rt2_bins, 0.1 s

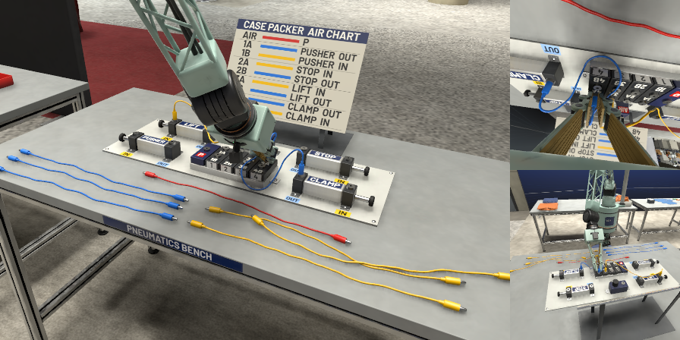R 1018 -374 73, 73 0 -68, 0 100 0, 12. Camera 128 -725 567, 80 34 -49, 41 -91 3

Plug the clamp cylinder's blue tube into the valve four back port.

0 128 127 128 128 128 127 223
